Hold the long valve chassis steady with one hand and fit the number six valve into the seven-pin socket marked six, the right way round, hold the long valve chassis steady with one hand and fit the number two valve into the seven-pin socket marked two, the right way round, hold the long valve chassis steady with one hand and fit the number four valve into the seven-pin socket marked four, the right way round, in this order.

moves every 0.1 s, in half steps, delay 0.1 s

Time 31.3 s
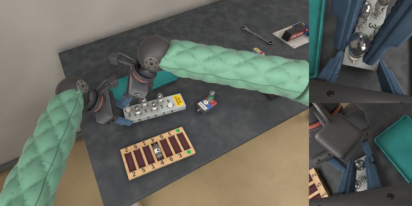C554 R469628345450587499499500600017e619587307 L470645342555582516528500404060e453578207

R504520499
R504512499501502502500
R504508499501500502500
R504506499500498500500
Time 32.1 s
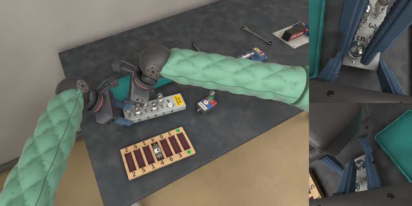C554 R469633345450586499497499600017e619590307 L470645342555582516528500404060e453578207

hold
hold
R503510497499500498500
R503518497499504498500e475506480
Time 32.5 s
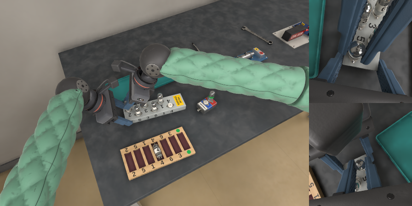C554 R469634345449586498494499600017e619591307 L470645342555582516528500404060e453578207

R503526497499506498500 Le507504519
R504532499499504498500
hold
hold
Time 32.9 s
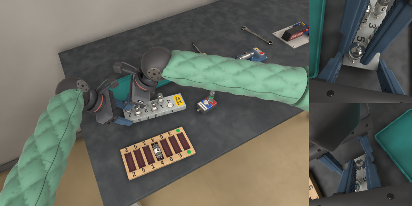C554 R469635345448585500498499600017e619591308 L470645342555582516528500404060e453578208

hold
R503514497
R503506497
R503500497
